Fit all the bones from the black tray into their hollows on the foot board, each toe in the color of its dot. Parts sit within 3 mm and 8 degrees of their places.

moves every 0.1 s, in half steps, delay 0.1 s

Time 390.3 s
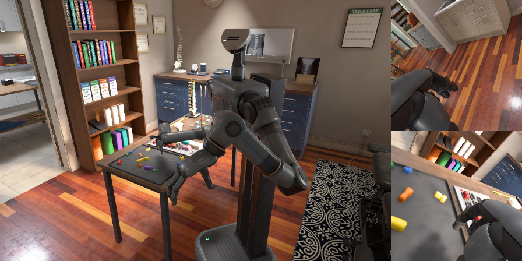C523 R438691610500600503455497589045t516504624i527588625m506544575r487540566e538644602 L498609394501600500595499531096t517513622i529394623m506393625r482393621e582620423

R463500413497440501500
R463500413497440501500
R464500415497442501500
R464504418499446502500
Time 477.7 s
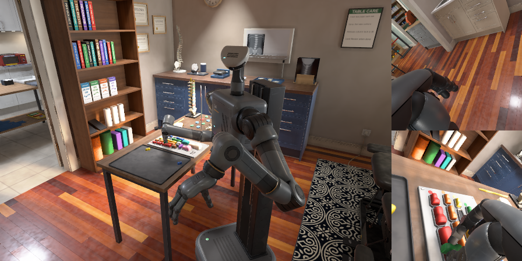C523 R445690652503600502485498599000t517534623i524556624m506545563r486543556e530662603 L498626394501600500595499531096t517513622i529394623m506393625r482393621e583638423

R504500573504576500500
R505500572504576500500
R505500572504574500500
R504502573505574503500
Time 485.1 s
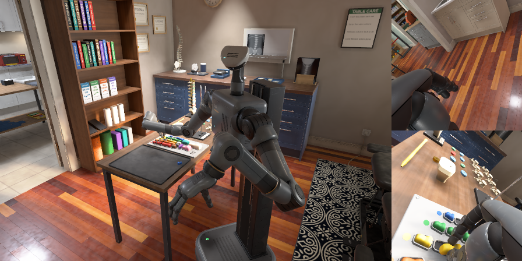C523 R437694678503600505579494561000t516536623i524556624m506545564r486542556e489649607 L498626394501600500595499531096t517513622i529394623m506393625r482393621e583638423

R508518511
R503506504500502500500
R500500500
hold
R498500499500502500500
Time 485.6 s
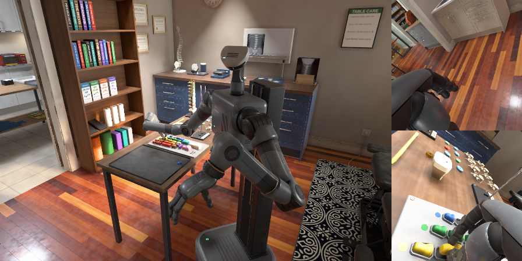C523 R439696679503600505581494558000t516536623i524556624m506545564r486542556e488649608 L498626394501600500595499531096t517513622i529394623m506393625r482393621e583638423

R498502499501508498500
R496504498503514499500
R498508499503510499500
R500512500
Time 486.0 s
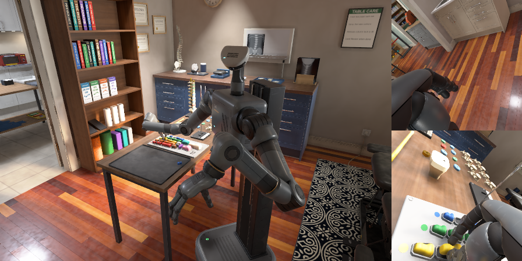C523 R438697679504600506585493553000t516536623i524556624m506545564r486542556e485647608 L498626394501600500595499531096t517513622i529394623m506393625r482393621e583638423

R500512500
R500512500
hold
hold
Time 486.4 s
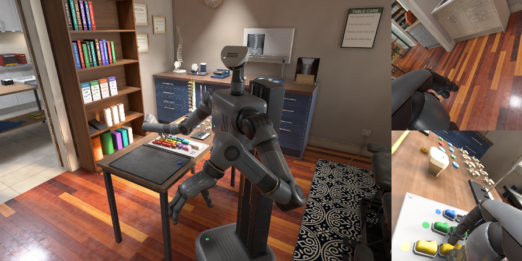C523 R438700679505600506585493552000t516536623i524556624m506545564r486542556e485646608 L498626394501600500595499531096t517513622i529394623m506393625r482393621e583638423

R500502500
hold
Rt503507498i499493498
Rt501503499i500498499
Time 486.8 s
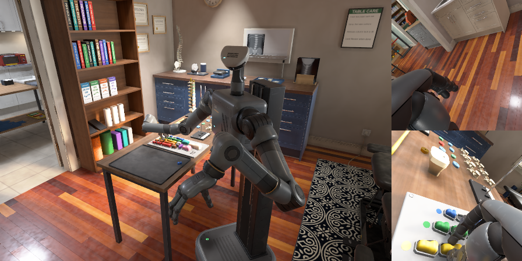C523 R438700679505600507585493552000t516536623i524556624m506545564r486542556e485646608 L498626394501600500595499531096t517513622i529394623m506393625r482393621e583638423

R500500500t500499500i500501500
Rt500499500i500501500
Rt500498500i500501500
Rt500498500i500502500
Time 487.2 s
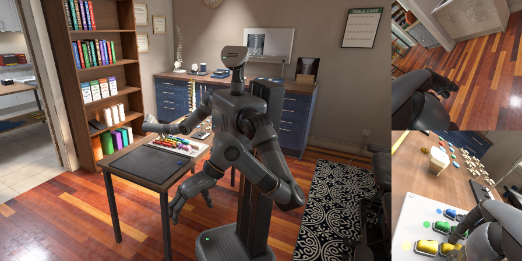C523 R438700679505600506585493552000t516535623i525558625m506545564r486542556e485646608 L498626394501600500595499531096t517513622i529394623m506393625r482393621e583638423

Rt500494500i500505500m500500502r500499502
R500494500t501494500i501506500m500499505r500499505
R500484500m500500506r500499505
R502478501i500502500m500500506r500499506
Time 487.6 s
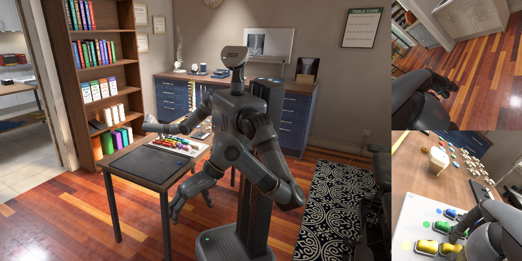C523 R438699679505600506585493552008t516529623i525564625m506544567r487541560e485646608 L498626394501600500595499531096t517513622i529394623m506393625r482393621e583638423

R502478501m500500506r500499505
R500486500r500499504
hold
Rm500500501r500500501
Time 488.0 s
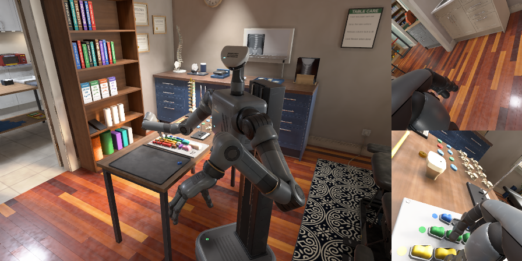C523 R438695679505600506585493552010t517528623i525565625m506544574r487540566e486647608 L498626394501600500595499531096t517513622i529394623m506393625r482393621e583638423

Rm500500501r500500501
R500498500t500497500i500503500
R503490495500498500500
R507480486500496500500
R514480467500490500500
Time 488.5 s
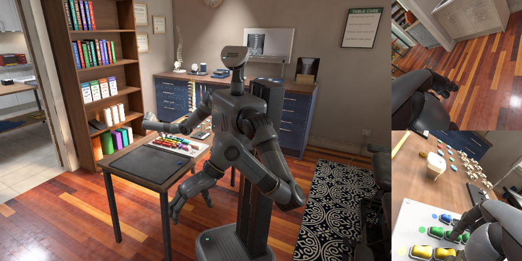C523 R438694678505600506584493553014t517526623i525567625m506544575r487540567e487648607 L498626394501600500595499531096t517513622i529394623m506393625r482393621e583638423

R524486447498484499500
R532492422498476499500e561554439
R539498406498470499500e565554412
R544500397498468499500e576546408
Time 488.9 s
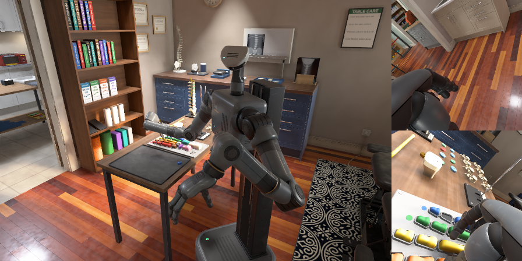C523 R444691665503600506576493565014t517525623i525568625m506544575r487540567e500659594 L498626394501600500595499531096t517513622i529394623m506393625r482393621e583638423

R544500397500468500500
R543500399500468500500e596526445
R543502399498468499500e605518476
R543502399498468499500e609510500
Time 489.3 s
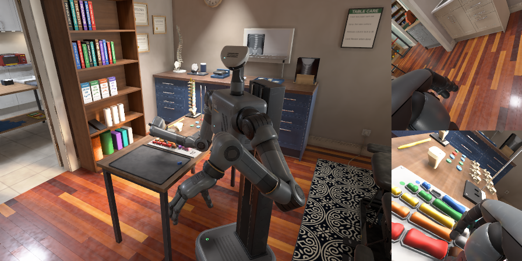C523 R453690642501600507558494581014t517525623i525568625m506544575r487540567e520665582 L498626394501600500595499531096t517513622i529394623m506393625r482393621e583638423

R544502397498468499500e608500515
R542502396498468499500e601492525
R542502396499468497500e590486522
R542504396499468497500e579484516
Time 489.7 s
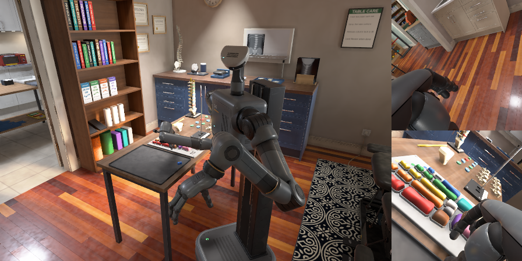C523 R463690620500600507537494593014t517525623i525568625m506544575r487540567e543664586 L498626394501600500595499531096t517513622i529394623m506393625r482393621e583638423

R543504399498468499500e573482507
R539508406498470499500e563482499
R535514415498474499500e553482497
R526524437498480499500
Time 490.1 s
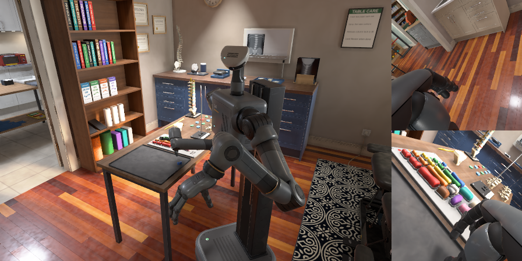C523 R472691599498600506514494599014t517525623i525568625m506544575r487540567e557660586 L498626394501600500595499531096t517513622i529394623m506393625r482393621e583638423

R516528463498488499500
R506520483500494500500
hold
R500502500
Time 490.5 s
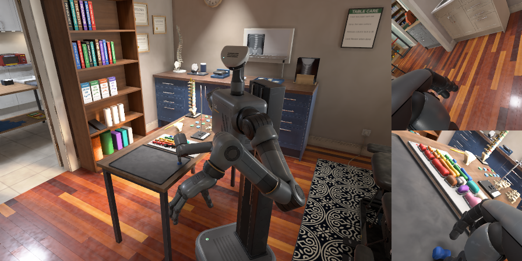C523 R475696591498600506506494600014t517525623i525568625m506544575r487540567e560658586 L498626394501600500595499531096t517513622i529394623m506393625r482393621e583638423

hold
R500502500t500503500i500498500
R500514504498498499500t500505500i499496500
R503528508
R503530508t500504500i500496500
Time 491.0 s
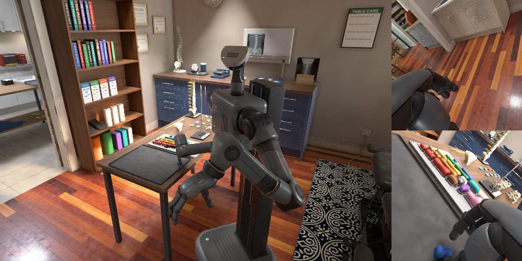C523 R475698592498600505506495600010t517528623i525565625m506544575r487540567e561658587 L498626394501600500595499531096t517513622i529394623m506393625r482393621e583638423

R501522503t500503500i500496500
R500512500t500503500i500496500
R500504500t500503500i500495500
Rt500503500i500495500
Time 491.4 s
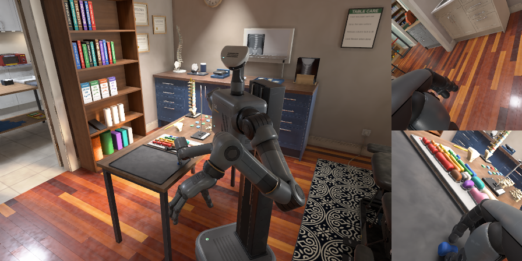C523 R475702592498600505506495600004t517532623i525560625m506544575r487540567e561658587 L498626394501600500595499531096t517513622i529394623m506393625r482393621e583638423

Rt500503500i500495500
Rt501500500i500499500
Rt501504499i500496498m500500499r500500499
Rt501508497i499492496m500500497r500500497
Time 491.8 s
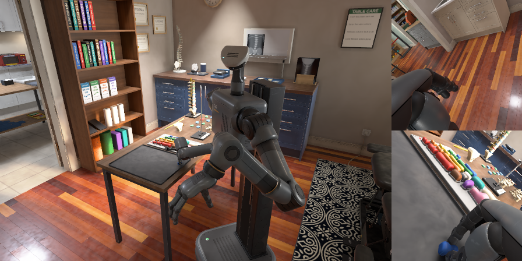C523 R475702592498600505506495600002t517533624i524558625m506544575r487540567e561658587 L498626394501600500595499531096t517513622i529394623m506393625r482393621e583638423

Rt500510497i499491496
R500492500500498500500t501509497m500500497r500500497
R499482502m500500497r500500497
R494470508500494500500m500500497r500500497
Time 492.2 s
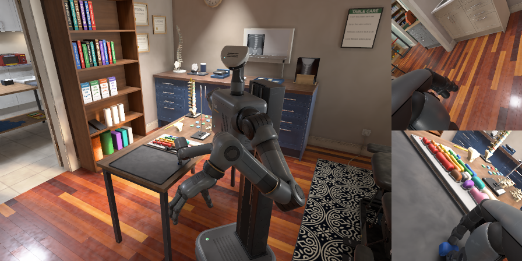C523 R475701592498600505505495600000t516535623i524556624m506544571r487540563e561658587 L498626394501600500595499531096t517513622i529394623m506393625r482393621e583638423

R484462519498488499500i499492497m500500497r500500497
R470462534498476499500e488500543
R457466550499464497500m500500497r500501497e487496567
R449476568499452497500e490486589
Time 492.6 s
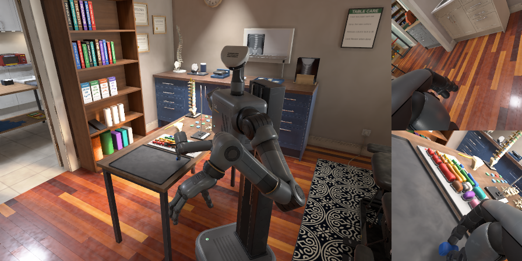C523 R470693598498600504491496600000t516535623i524556624m506544568r487540560e559658595 L498626394501600500595499531096t517513622i529394623m506393625r482393621e583638423

R448486579498446499500e498474595
R450492584498444499500t503509498m500500497r500501499e509462591
R454496584498442499500e515454583
R459500584499442502500e519446579
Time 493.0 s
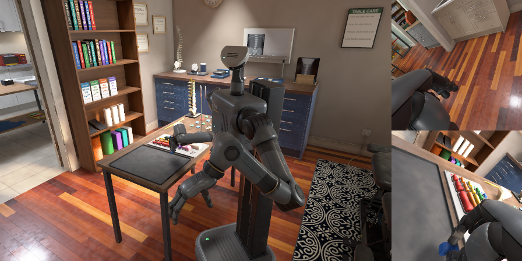C523 R459691615499600502453498588000t516535623i524556624m506544565r487541558e559650615 L498626394501600500595499531096t517513622i529394623m506393625r482393621e583638423

R464500587499442502500m500501499r500501499e519438574
R472500589499442502500e517432571
R476500591499442502500e512424571
R481500593499444502500
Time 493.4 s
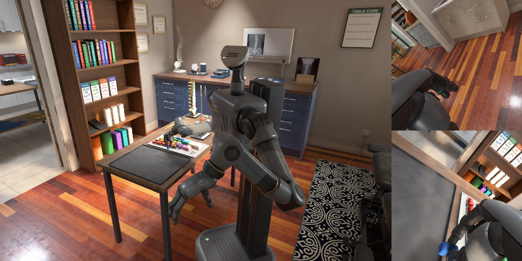C523 R452691633499600501420498560000t516535623i524556624m506545563r486543557e562636631 L498626394501600500595499531096t517513622i529394623m506393625r482393621e583638423

R487498594497444501500
R494500595497442501500
R497500592498444504500e468380569
R501498580498454504500e459386556
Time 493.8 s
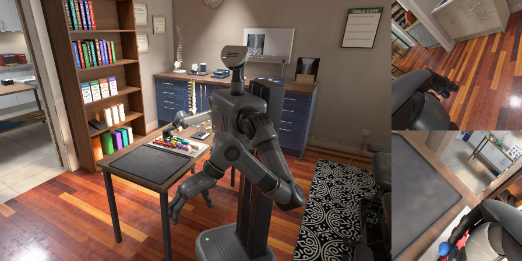C523 R449691653499600498402499520000t516535623i524556624m506545563r486543556e558613647 L498626394501600500595499531096t517513622i529394623m506393625r482393621e583638423

R503498566499464502500e454406540
R505498558502468501500e459436524
R507498559502468501500e476490508
R509500563499464502500e493556492
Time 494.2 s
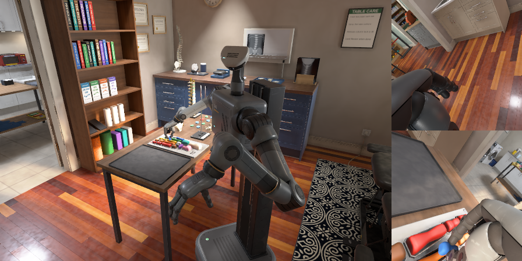C523 R450691667498600498400498492000t516535623i524556624m506545563r486543556e550600653 L498626394501600500595499531096t517513622i529394623m506393625r482393621e582638423

R513502564497460501500e490584484
R520508568497456501500
R521514575499454502500
R518522562499462502500
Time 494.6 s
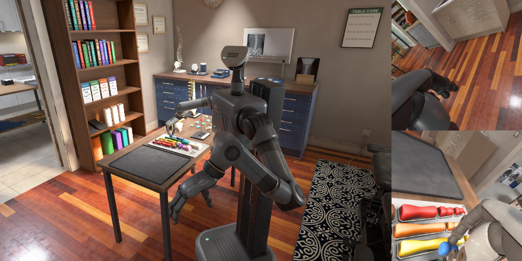C523 R453691682497600496407495463000t516535623i524556624m506545563r486543556e543616650 L498626394501600500595499531096t517513622i529394623m506393625r482393621e583638423

R515530543500474500500
R511526523503486499500
hold
hold
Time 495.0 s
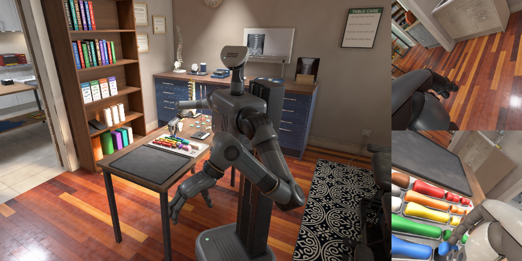C523 R455697690496600495415494448000t516535623i524556624m506545563r486543556e534620650 L498626394501600500595499531096t517513622i529394623m506393625r482393621e583638423

hold
R499502502500500500500
R499508502500496500500
R500514500500494500500
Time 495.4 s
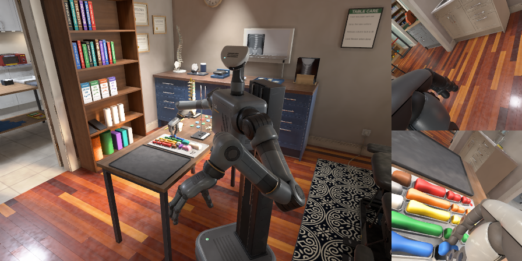C523 R455697690496600495415494447000t516535623i524556624m506545563r486543556e533620650 L498626394501600500595499531096t517513622i529394623m506393625r482393621e583638423

R501518498
R501516498501498498500
R500508500
hold
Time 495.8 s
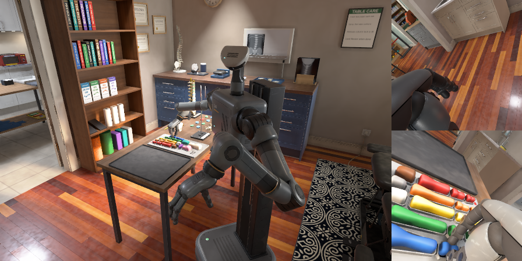C523 R456700690497600495417495445000t516535623i524556624m506545563r486543556e531622649 L498626394501600500595499531096t517513622i529394623m506393625r482393621e583638423

hold
Rt502507498i500494498
Rt501502499i500498499
Rt500499500i500501500
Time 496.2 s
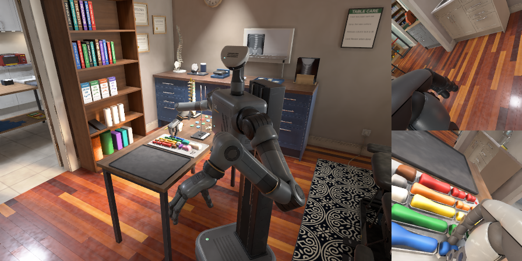C523 R455700690497600496417495445000t517535623i524557624m506545563r486543556e531622649 L498626394501600500595499531096t517513622i529394623m506393625r482393621e583638423

Rt500499500i500501500
Rt500498500i500501500
Rt500497500i500502500
R500492500t500495500i500504500
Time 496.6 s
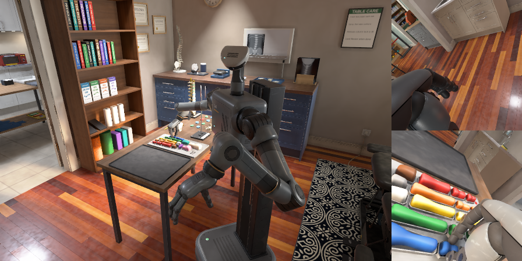C523 R455700690497600496417495445003t516532623i525559624m506545563r486543556e531622649 L498626394501600500595499531096t517513622i529394623m506393625r482393621e583638423

R501482498
R501466498i500503500m500499503r500499503
R501450498i500502500m500498507r500498506
R505430494i500502500m500498508r500498507e533458514
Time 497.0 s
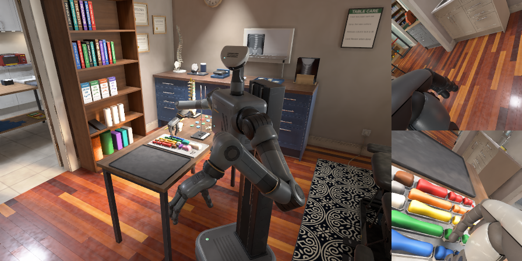C523 R455693690497600496417495445008t516529623i525563624m506544566r487541559e535618650 L498626394501600500595499531096t517513622i529394623m506393625r482393621e583638423

R510414485m500500507r500499506
R521408461m500501505r500500504
R535418437r500500503e590492484
R546448420e593540461
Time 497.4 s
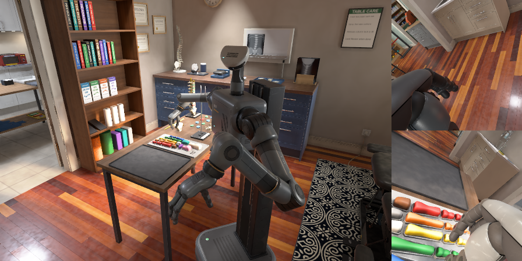C523 R460675682497600496417496445009t516528623i525564625m506544574r487540566e550610650 L498626394501600500595499531096t517513622i529394623m506393625r482393621e583638423

R550480416m500500501e584560447
R538502432e557554452
R526510452e535544461
R512510475e515526478
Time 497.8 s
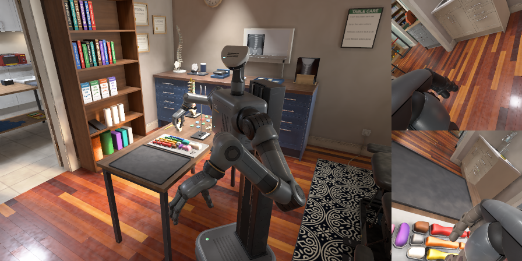C523 R468673667497600496417495445009t516528623i525564625m506544575r487540567e564621640 L498626394501600500595499531096t517513622i529394623m506393625r482393621e583638423

R504504491
hold
hold
hold
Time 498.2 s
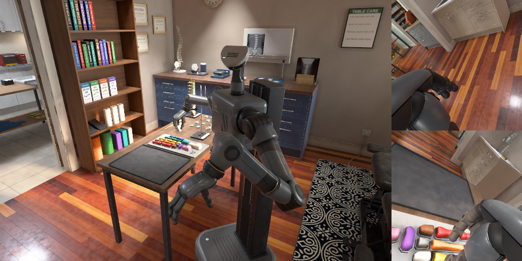C523 R469673666497600496417495445009t516528623i525564625m506544575r487540567e564622639 L498626394501600500595499531096t517513622i529394623m506393625r482393621e583638423

hold
hold
hold
hold
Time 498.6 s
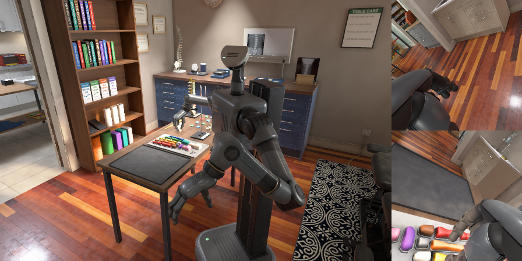C523 R469673666497600496417495445009t516528623i525564625m506544575r487540567e564622640 L498626394501600500595499531096t517513622i529394623m506393625r482393621e583638423

hold
hold
hold
hold
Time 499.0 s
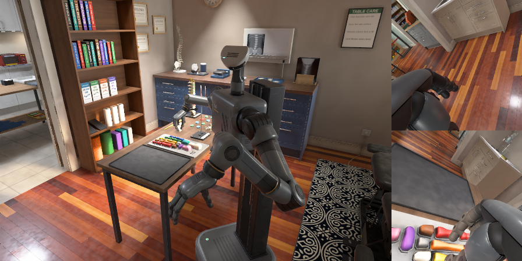C523 R469673666497600496417495445009t516528623i525564625m506544575r487540567e564622640 L498626394501600500595499531096t517513622i529394623m506393625r482393621e583638423

done
